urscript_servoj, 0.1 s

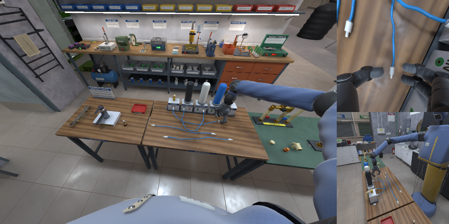R joints 79 48 -102 80 -69 -4 111, 815 -442 42, 0 0 -100, 98 18 0, 40, tips 0 -32 159, 15 31 161, -15 30 160. Torso joints 843. Base. Camera 137 -5 858, 68 3 -74, 4 -100 -1
servoj([1.3766, 0.8407, -1.7827, 1.3916, -1.1967, -0.0661, 1.9400])
rq_move(188)
set_thumb([0.000, -0.032, 0.159])
set_index([0.015, 0.031, 0.161])
set_middle([-0.015, 0.030, 0.160])
set_torso([0.843])
set_base([0.000, 0.000, 0.0000])

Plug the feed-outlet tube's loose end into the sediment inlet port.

servoj([1.3543, 0.8342, -1.7582, 1.3765, -1.2010, -0.0761, 2.0601])
set_index([0.015, 0.031, 0.160])
set_middle([-0.015, 0.031, 0.160])
set_base([0.000, 0.000, 0.0001])
